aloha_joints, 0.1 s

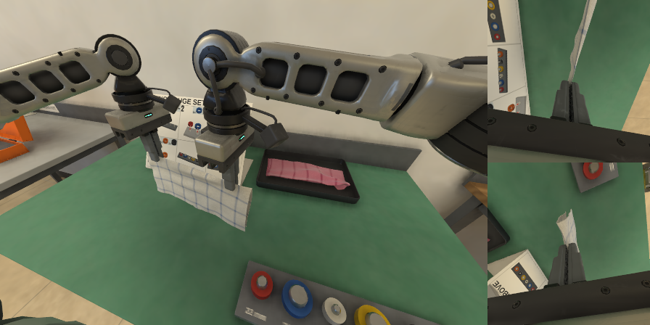R joints 105 -8 -83 82 -76 96 10, 346 123 201, 0 0 -100, -99 15 0, 2. L joints 110 72 -91 110 102 -105 -59, 381 339 201, 0 0 -100, -99 15 0, 2. Torso joints 360. Base. Camera 123 26 428, 77 24 -59, 30 -95 0
[1.915, 1.256, -1.582, 1.913, 1.784, -1.833, -1.038, 0.02, 1.833, -0.133, -1.453, 1.430, -1.327, 1.683, 0.171, 0.02, 0.360, 0.000, 0.000, 0.000]

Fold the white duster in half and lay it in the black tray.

[1.915, 1.238, -1.580, 1.928, 1.776, -1.829, -1.005, 0.05, 1.834, -0.109, -1.455, 1.455, -1.332, 1.682, 0.168, 0.00, 0.360, 0.000, 0.000, 0.000]
